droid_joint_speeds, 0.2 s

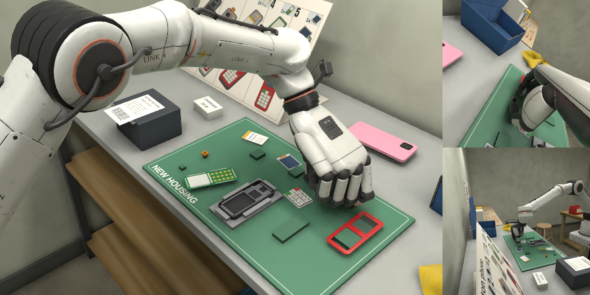R joints 2 44 70 -66 89 85, 724 -165 6, 0 -2 -100, -17 -99 2, 11, tips 24 44 155, 25 89 157, 9 62 105, -14 57 94, -30 56 84. Torso joints 386. Camera 104 -418 602, 61 53 -60, 65 -76 -1

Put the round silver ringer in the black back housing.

[0.00, 0.00, 0.00, 0.00, 0.00, 0.00, 0.97, 0.002, 0.021, 0.001, 0.000, -0.020, 0.000, 0.000, 0.000, 0.000, 0.000, 0.000, 0.000, 0.000, 0.000, 0.000, 0.000]
